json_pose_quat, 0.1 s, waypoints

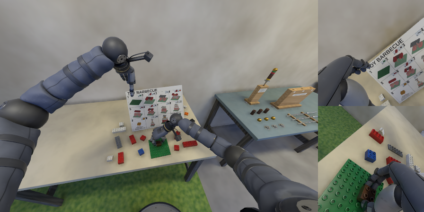R 495 -57 31, 1 1 -100, -6 100 1, 26, tips 15 25 124, 23 66 125, 6 66 125, -10 43 56, -22 42 51. L 607 58 396, 0 0 -100, -100 0 0, 96, tips 15 12 123, 21 -106 124, 4 -106 125, -13 -107 122, -28 -104 102. Base. Head -8 41. Camera 132 -11 679, 74 -10 -66, -13 -99 0
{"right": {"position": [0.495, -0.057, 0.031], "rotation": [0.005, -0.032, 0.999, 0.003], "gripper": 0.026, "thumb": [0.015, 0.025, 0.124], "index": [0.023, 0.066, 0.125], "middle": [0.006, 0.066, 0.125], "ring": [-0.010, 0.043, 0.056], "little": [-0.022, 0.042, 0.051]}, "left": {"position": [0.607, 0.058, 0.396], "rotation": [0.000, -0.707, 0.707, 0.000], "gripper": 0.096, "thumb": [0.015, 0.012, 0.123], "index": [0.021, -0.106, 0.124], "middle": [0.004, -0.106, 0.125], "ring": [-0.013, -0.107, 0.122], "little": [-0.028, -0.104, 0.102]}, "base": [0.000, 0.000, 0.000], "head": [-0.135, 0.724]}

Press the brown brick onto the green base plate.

{"right": {"position": [0.494, -0.057, 0.019], "rotation": [0.000, -0.037, 0.999, 0.004], "gripper": 0.011, "thumb": [0.018, 0.054, 0.114], "index": [0.022, 0.051, 0.120], "middle": [0.005, 0.052, 0.119], "ring": [-0.010, 0.041, 0.057], "little": [-0.021, 0.041, 0.052]}, "left": {"position": [0.608, 0.058, 0.396]}}
